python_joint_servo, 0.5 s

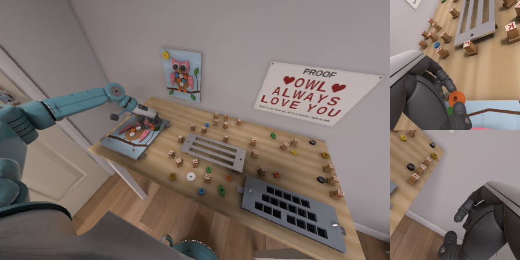R joints 82 122 -80 136 73 -47 34, 329 -473 166, 0 0 -100, 99 -17 0, 9, tips 18 29 106, 18 64 108, 7 43 74. L joints 66 73 -67 85 112 -56 -55, 499 402 64, -1 -1 -100, -58 81 0, 10, tips 17 -29 107, 18 -63 108, 6 -44 66. Torso joints 264. Base. Head 23 46. Camera 160 31 520, 64 27 -72, 39 -92 0
right.servo_j([1.433, 2.126, -1.398, 2.372, 1.272, -0.827, 0.587])
right.gripper.move(0.009)
right.move_thumb(0.018, 0.029, 0.106)
right.move_index(0.018, 0.064, 0.108)
right.move_middle(0.007, 0.043, 0.074)
left.servo_j([1.150, 1.278, -1.167, 1.491, 1.955, -0.973, -0.963])
left.gripper.move(0.010)
left.move_thumb(0.017, -0.029, 0.107)
left.move_index(0.018, -0.063, 0.108)
left.move_middle(0.006, -0.044, 0.066)
torso.move(0.264)
base.move(0.000, 0.000, 0.000)
head.move(0.398, 0.800)

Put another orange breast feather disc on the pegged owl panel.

right.move_thumb(0.018, 0.030, 0.106)
right.move_index(0.018, 0.065, 0.108)
left.servo_j([1.131, 1.257, -1.198, 1.205, 2.099, -1.017, -1.228])
left.gripper.move(0.006)
left.move_thumb(0.018, -0.030, 0.106)
left.move_index(0.019, -0.059, 0.106)
left.move_middle(0.006, -0.045, 0.065)
head.move(0.397, 0.800)
